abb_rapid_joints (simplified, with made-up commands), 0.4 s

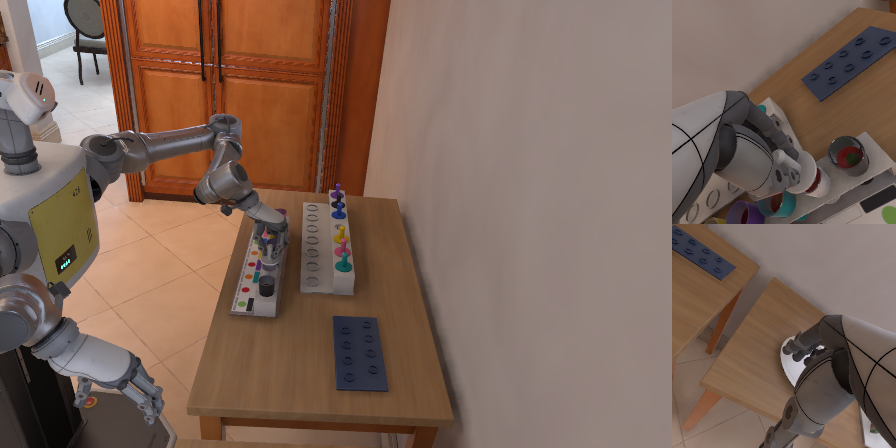R joints -15 89 38 130 -97 78 -143, 407 -388 226, 0 0 -100, 100 0 0, 104, tips 9 -10 133, 25 112 135, 7 113 135, -11 113 131. L joints 68 67 -69 141 47 -87 94, 554 187 148, 0 -1 -100, -100 -7 0, 7, tips 16 -37 134, 26 -61 136, 7 -60 135, -11 -47 60. Torso joints 705. Base. Camera 728 -884 908, 0 86 -52, 99 6 10
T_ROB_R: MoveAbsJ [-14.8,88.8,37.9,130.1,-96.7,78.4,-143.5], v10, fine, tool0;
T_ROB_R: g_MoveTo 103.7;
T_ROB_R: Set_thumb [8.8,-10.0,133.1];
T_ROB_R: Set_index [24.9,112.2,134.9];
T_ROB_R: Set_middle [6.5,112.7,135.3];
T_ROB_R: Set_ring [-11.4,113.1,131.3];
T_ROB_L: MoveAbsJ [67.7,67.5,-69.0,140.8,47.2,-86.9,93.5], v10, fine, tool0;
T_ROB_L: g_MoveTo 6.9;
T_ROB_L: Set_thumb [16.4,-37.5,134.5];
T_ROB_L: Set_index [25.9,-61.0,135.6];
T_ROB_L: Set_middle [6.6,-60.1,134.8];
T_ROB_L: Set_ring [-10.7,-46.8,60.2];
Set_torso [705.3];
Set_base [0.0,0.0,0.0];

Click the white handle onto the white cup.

T_ROB_L: MoveAbsJ [64.9,66.3,-70.5,140.0,43.0,-86.2,93.9], v60, fine, tool0;
T_ROB_L: g_MoveTo 0.0;
T_ROB_L: Set_thumb [16.4,-51.5,130.3];
T_ROB_L: Set_index [24.0,-52.6,132.4];
T_ROB_L: Set_middle [5.9,-54.9,131.9];
